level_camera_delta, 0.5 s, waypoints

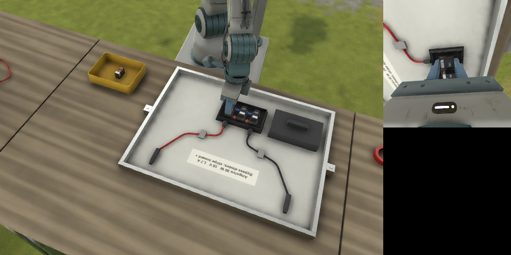R 134 747 629, 0 100 0, 37 0 93, 35. Camera 782, 1 81 59, 100 -2 0

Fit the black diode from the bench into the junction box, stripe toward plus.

R501516500500500500490
